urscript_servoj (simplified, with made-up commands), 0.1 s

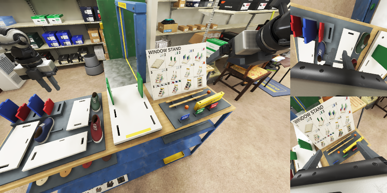R joints 123 72 -101 125 -105 75 56, 467 -279 1181, 68 1 -73, 1 -100 0, 110. L joints 110 60 -115 75 -79 85 32, 492 430 1034, 1 0 -100, 34 -94 1, 24. Torso joints 461. Base. Camera 122 1 1338, 72 0 -69, 1 -100 0
right: servoj([2.1419, 1.2526, -1.7545, 2.1868, -1.8273, 1.3106, 0.9701])
right: rq_move(0)
left: servoj([1.9143, 1.0554, -2.0011, 1.3135, -1.3751, 1.4825, 0.5558])
left: rq_move(198)
set_torso([0.461])
set_base([0.000, 0.000, 0.0000])

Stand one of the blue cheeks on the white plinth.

left: servoj([1.9012, 1.1307, -1.9930, 1.2092, -1.3987, 1.5016, 0.3858])
set_base([0.000, 0.000, 0.0002])
